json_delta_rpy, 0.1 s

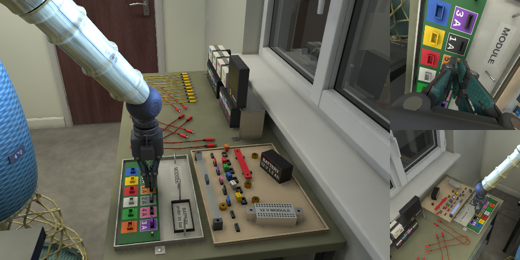R 560 46 55, -1 0 -100, 95 30 -1, 4. Base. Camera 804 -604 620, -15 84 -51, 98 18 0

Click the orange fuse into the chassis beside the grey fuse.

{"arm": {"position": {"x": 0.6, "y": 0.0, "z": -2.4}, "grip": 0.00}}
